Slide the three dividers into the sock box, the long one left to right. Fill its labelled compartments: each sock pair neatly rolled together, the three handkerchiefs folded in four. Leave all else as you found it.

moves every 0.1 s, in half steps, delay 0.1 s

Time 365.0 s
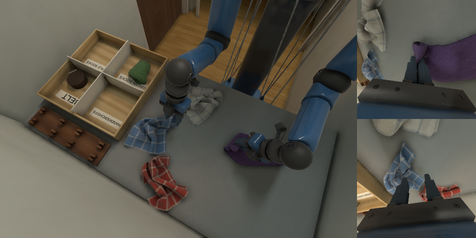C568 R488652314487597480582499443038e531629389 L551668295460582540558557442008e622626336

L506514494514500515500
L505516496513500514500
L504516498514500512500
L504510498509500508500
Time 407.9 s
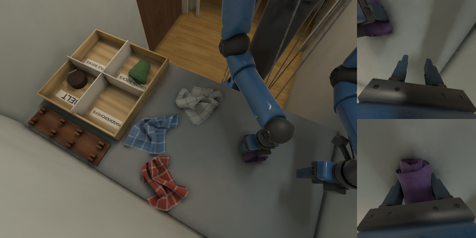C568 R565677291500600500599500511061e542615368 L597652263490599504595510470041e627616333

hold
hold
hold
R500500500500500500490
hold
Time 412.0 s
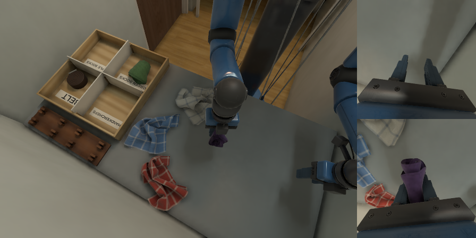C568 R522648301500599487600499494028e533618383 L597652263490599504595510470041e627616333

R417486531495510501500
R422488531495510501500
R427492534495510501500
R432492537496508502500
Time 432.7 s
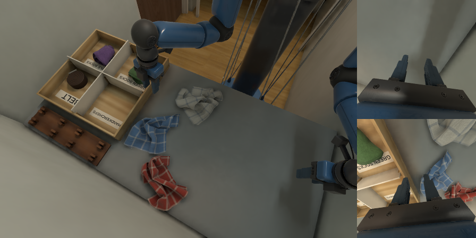C568 R469645342490599487581500441034e534619393 L597652263490599504595510470041e627616333

R553502448502508497500
R555504449502508497500
R558504448502508497500
R560504449502508497500
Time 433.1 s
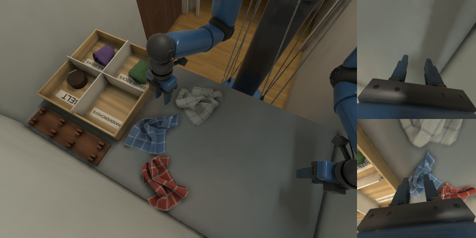C568 R481646330491599489577500436034e534619393 L597652263490599504595510470041e627616333

R561504450502508497500
R561506450502508497500
R563506451502508497500
R561506454502508497500
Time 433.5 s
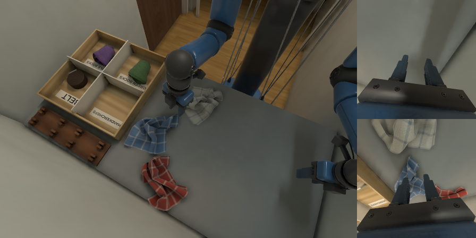C568 R495647319492599492573500431034e532619390 L597652263490599504595510470041e627616333

R538502471
R512500491
hold
hold
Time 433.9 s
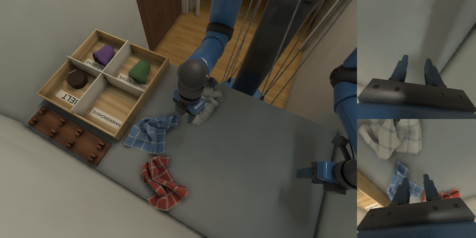C568 R500647315493599493571500430034e532619389 L597652263490599504595510470041e627616333

hold
hold
R501500498
R507500495 B500498498
R514500492500498500500 B500495496
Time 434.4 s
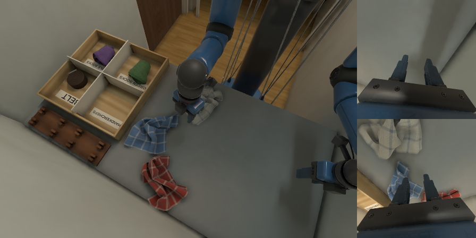C568 R500647315493599492571500430034e532619389 L597652263490599504595510470041e627616333

R519500488500496500500 B500493494
R522500485 L497498501 B500492493
R529500482498496499500 B500490491
R536500477498494499500 B500488489
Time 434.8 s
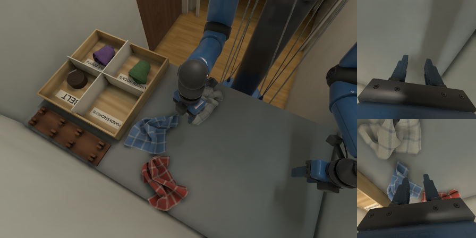C568 R501647315493599492571500430034e528619390 L591652264490599504594510468041e622616334

R540498475500494500500 B500486488
R541498473 B500486487
R544500472501496498500 B500485486
R546500473501494498500 B500485486
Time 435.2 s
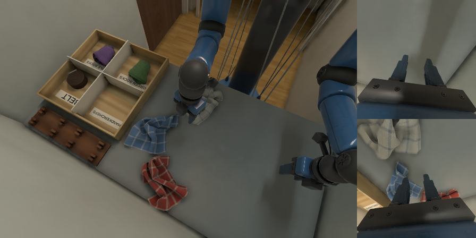C568 R501647315493599492571500430034e523619391 L581652266491599504593510464041e614616335

R547500471498494499500 B500484486
R544498472498494499500 B500485486
R543500474500494500500 B500486487
R539500476500494500500 B500487488
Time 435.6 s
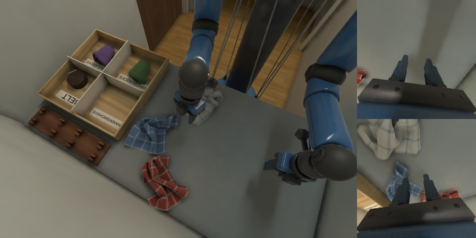C568 R501647315493599492572500430034e517618393 L569652270491599505591510461041e605616336

R536498477 B500488489
R532498481498496499500 B500489490
R525500485498496499500 B500491492
R519500488 B500493494
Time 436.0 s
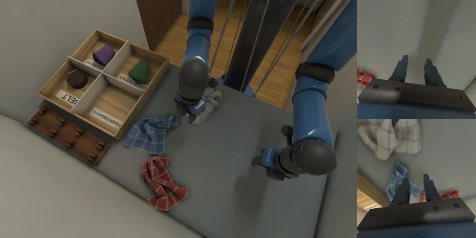C568 R501647315493599492572499430034e513618394 L560652272491599505590510458041e599616338

R514498492500498500500 B500496496
hold
R504500498
hold
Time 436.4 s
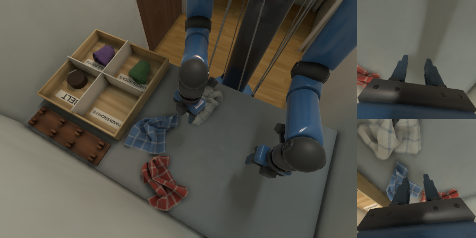C568 R501647315493599492572499430034e513617394 L557652273491599505590510457041e598616338

hold
hold
R499500502500502500500 L495500501
R499502506501508498500 L468500507498508499500
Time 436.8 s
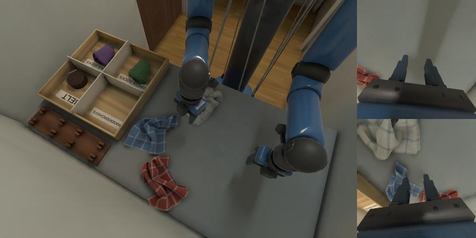C568 R501647315493599492572499430034e513617394 L558652273491599505590510457041e598616338

R497504512501516498500 L442498513497516498497
R495506516501520498500 L429498514495518497500
R495506516500520496500 L429498514494518499500
R496506514500518496500 L431500515496518500500
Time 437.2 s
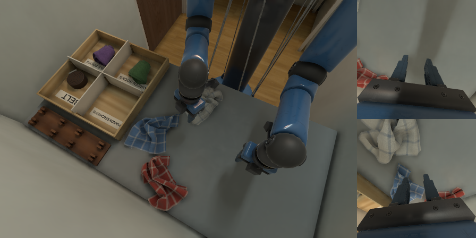C568 R501648317493600493563499422034e513618396 L545652275493600503584507447038e592615337

R496508514502518497500 L432500514496518500500
R496510514502520497500 L434498515497520498500
R495510513501520498500 L435498516497520498500
R496508511501520498500 L438498515496518500500
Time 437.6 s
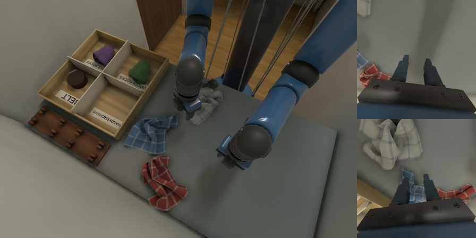C568 R500650320496600495550498414034e513618398 L530652279495600501576504435038e585613334

R494508510500520496500 L438500515494518499500
R494510510500520496500 L440500516495518497500
R494512510501520498500 L443498515497518498500
R492512509501518498500 L444498516496518500500
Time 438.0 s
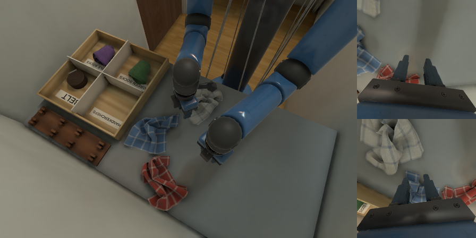C568 R498653323497600496537497407034e513618400 L517652282497600498566500425038e577610333

R492510507502518497500 L444500516496520500500
R492510507502518497500 L446502517498522499500
R492512507502516497500 L448504518501522498500
R492514507500514496500 L449506517501524498500
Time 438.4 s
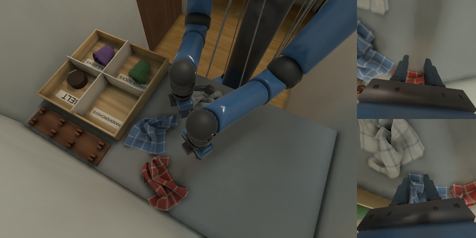C568 R497655324499600498523498403034e512618401 L504652286498600496553498415038e570606333

R491514504499514497500 L451510518501524498500
R490514506501514498500 L452516519502524501500
R492516507502514497500 L452520519502524501500
R493516505502514497500 L453522517501524498500
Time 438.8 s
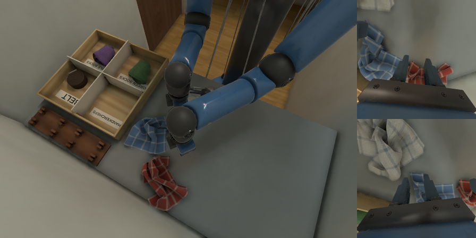C568 R494659325501600498513498401034e512619402 L493655290498600498537498407038e562602332

R490516506502514497500 L455522518501524498500
R490518506502514497500 L456524516503524499500
R491518504501514498500 L458528517503524499500
R491520504501514498500 L459528518500524500500
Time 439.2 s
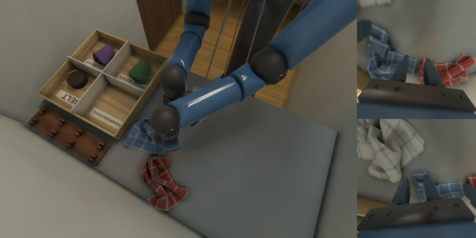C568 R492663326504600500502499400034e512619402 L483661293500600499519499402038e553595330

R490518506501514498500 L462526517500522500500
R494510503501508498500 L478514510502514501500
L494504503
L502500501500500500500
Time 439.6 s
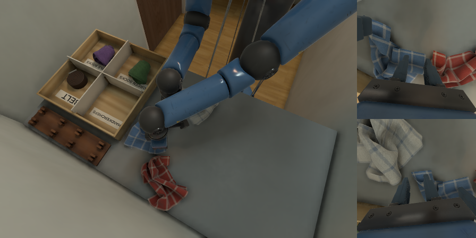C568 R491666327505600500494500400034e512619402 L477665296500600500506500400038e548590330

hold
hold
L500500500
R500506500498500499500 L500506500500500500497
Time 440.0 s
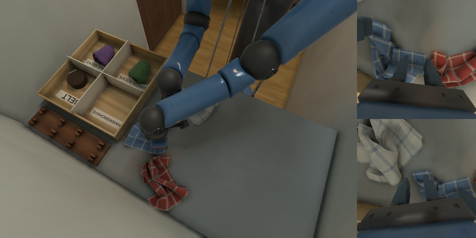C568 R491666327505600500494500400034e512619402 L477665296500600500506500400038e548590330

R501516498 L500516500
R504522498497502498497 L503522499
R504522498 L501524498
R504522498497500498500 L501524498500500500497
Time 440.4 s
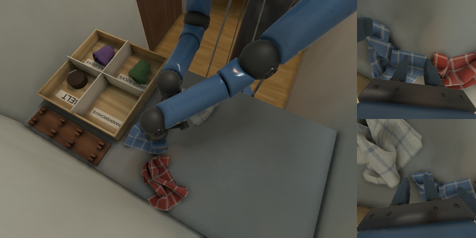C568 R491669327506600498493499400034e512619404 L478669296500600500506500400035e546588329

R504522498497500498495 L501524498
R502524497497500498496 L503524499
R502524497 L500522500
R503518499499500497500 L502518501
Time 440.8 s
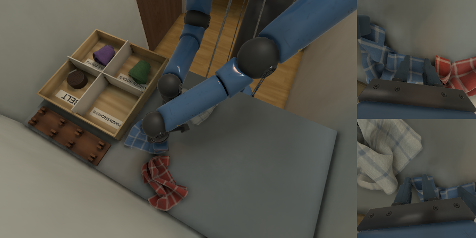C568 R492675326508600496493497400027e512619404 L478675296500600500506500400033e543583327

L500508500
R501500498498500499497
R501498498499500502509
hold
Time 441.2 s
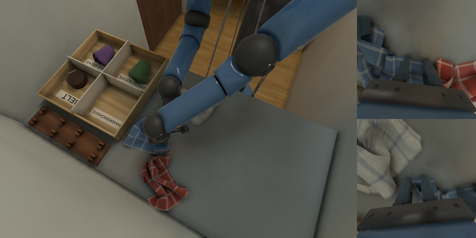C568 R492676326509600495493496400024e512619404 L478677296500600500506500400033e542582327

R502500501500500500500
hold
hold
hold
hold
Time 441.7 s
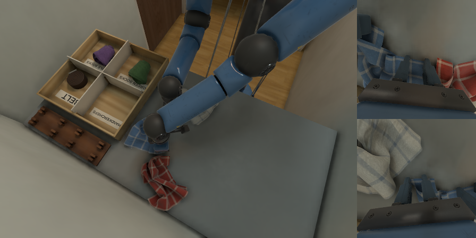C568 R492676326508600496493496400026e512619404 L478677296500600500506500400033e542582327

R500502500 L500502500
L500506500
L500506500
R498502499500500500493 L501504503500500500490
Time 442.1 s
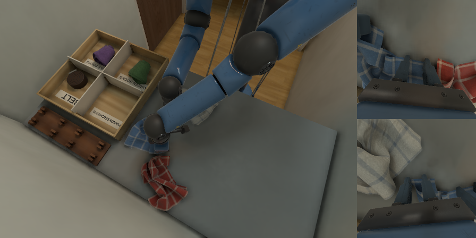C568 R492677326508600496493496400026e512619404 L478678296500600500506500400033e540578326

R500502496 L500504507
R500502493500500500490 L501504510500500500490
R500500493 L503504511
R500500493500500500490 L502506513
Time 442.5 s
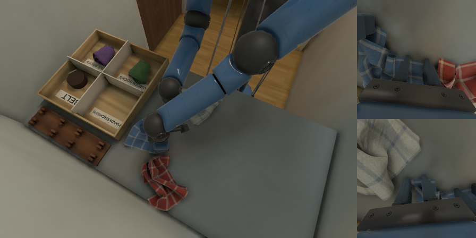C568 R492677325508600496493496400016e512619403 L477678297500600500506500400023e542582327

R499502490500500500492 L502506513500500500490
R499502490500500500492 L502506513500500500490
R500502496500500500492 L503506506501500498493
L502506504501500498494
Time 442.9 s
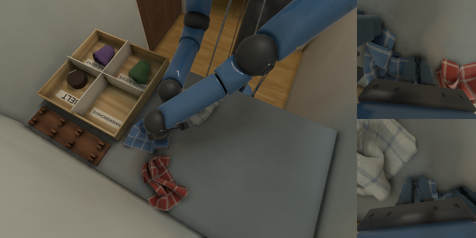C568 R492677323508600496493496400008e511618402 L477678299500600500506500400004e543584329

R500504500500500500495 L503506502500500500495
hold
hold
hold
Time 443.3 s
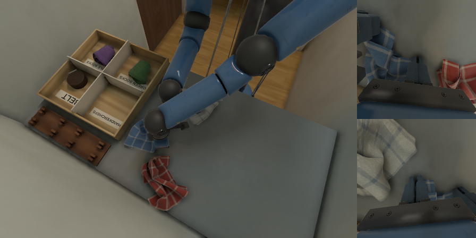C568 R492677323508600495493496400008e511619402 L477678299499600500506500400004e544585329

R500504500501500498500
hold
hold
R499500502 L503502502e497492498
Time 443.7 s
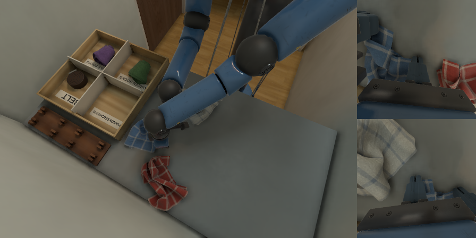C568 R492677323508600495493496400002e511618402 L477678299499600500506500400002e543585329

R499488502500500500490e501484503 L503490502e497478498
R500472500e500470500 L502472501e497466498
R500456500e500460500 L500454500e503464502
R502444501e500456500 L502444501e510470503
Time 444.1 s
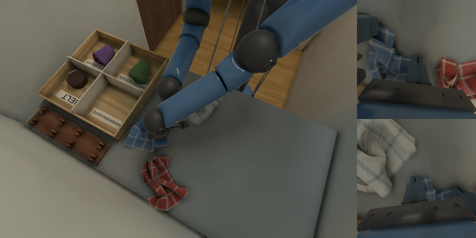C568 R492671323508600496493496400002e511613402 L477672299500600500506500400002e544579329

R502446501e500456500 L503448502e510468503
R502454501e500458500 L502454501e502460501
R500460500e498458499 L500458500e498456499
R500458500e498458499 L498458499e498456499
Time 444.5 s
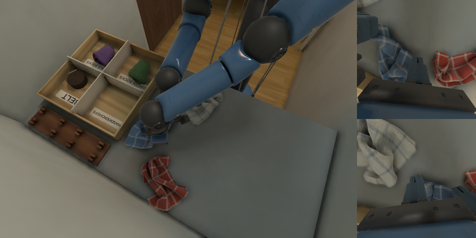C568 R492661323508600495493496400002e511603402 L478661299500600500506500400002e545571330

R500464500e498458499 L500464500e495450497
R500476500e500464500 L502476501e485446494
Re500484500 Le490470494
hold
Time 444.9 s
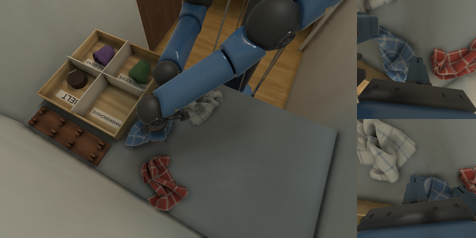C568 R492655323508600495493496400002e511596402 L478656300500600500506500400002e543561329

R500500500
hold
hold
R494488506499490502500 L509488496500494500500
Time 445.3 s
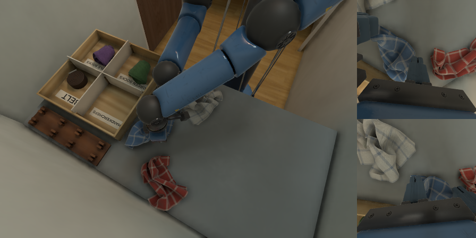C568 R492655323508600495493496400002e511596402 L478656299500600500506500400002e543562329

R489478512501480503500 L517478491500488500500
R488476514500476504500 L523474492499488502500
R489476512500474504500 L523474492497488501500
R491476511500474504500 L526476492498488499500
